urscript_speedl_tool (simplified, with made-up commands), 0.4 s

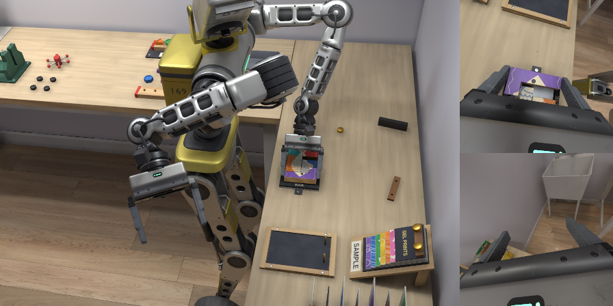R -167 815 640, 28 46 -84, -95 2 -30, 110. L 139 1197 1132, -13 74 -66, -98 0 19, 98. Base. Camera 1250, -5 69 72, 100 7 0

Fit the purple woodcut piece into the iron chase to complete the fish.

right: speedl(in_tool([0.000, 0.000, 0.000, 0.00, 0.00, 0.00]), a=5)
right: rq_move(0)
left: speedl(in_tool([-0.019, 0.001, 0.000, 0.00, 0.00, 0.00]), a=5)
left: rq_move(51)
set_base([0.000, 0.000, 0.000])
